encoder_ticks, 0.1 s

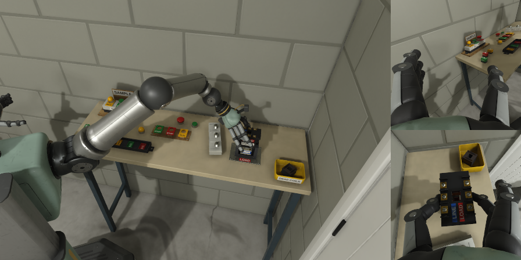R joints 13 132 -60 88 -63 -2 -77, 86 -890 1029, -40 -60 -70, -84 54 2, 48, tips 0 -33 144, 23 81 144, 0 33 146, -23 87 141. L joints 21 40 -6 130 -52 3 141, 506 54 1072, 41 -91 -7, -88 -37 -31, 126, tips 0 76 145, 23 -74 147, 0 -74 147, -23 -74 147. Torso joints 636. Base. Camera -627 -415 1853, 68 -23 -70, -31 -95 0
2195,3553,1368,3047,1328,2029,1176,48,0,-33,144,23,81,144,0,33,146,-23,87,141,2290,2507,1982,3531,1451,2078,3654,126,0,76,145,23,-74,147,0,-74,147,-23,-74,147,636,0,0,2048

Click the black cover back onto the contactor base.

2195,3551,1368,3049,1329,2026,1178,34,0,6,126,23,80,144,0,-24,113,-23,87,141,2289,2508,1982,3531,1451,2078,3654,126,0,76,145,23,-74,147,0,-74,147,-23,-74,147,636,0,0,2048
